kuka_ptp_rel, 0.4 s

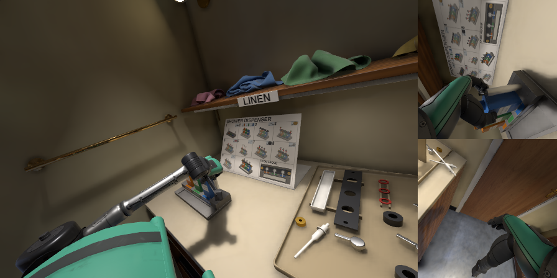R joints 37 55 -10 144 47 -101 47, 447 -217 94, 0 0 -100, 100 1 0, 96, tips 15 -12 123, 21 106 124, 4 106 125, -13 107 122, -28 104 102. L joints 122 131 -99 129 35 -67 3, 327 652 115, -17 71 -68, -97 -24 0, 45, tips 15 -18 124, 23 -77 125, 6 -78 125, -10 -42 56, -22 -42 51. Torso joints 123. Base. Head 67 9. Camera 175 86 440, 32 91 -27, 88 -39 -27

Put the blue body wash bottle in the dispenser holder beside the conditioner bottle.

R: PTP_REL {A1 0.32, A2 -0.10, A3 -0.25, A4 -0.06, A5 -0.03, A6 -0.16, A7 0.04}
L: PTP_REL {A1 -0.12, A2 0.07, A3 -0.09, A4 -0.07, A5 -0.07, A6 0.23, A7 0.08}
L: GRIP(29.7)
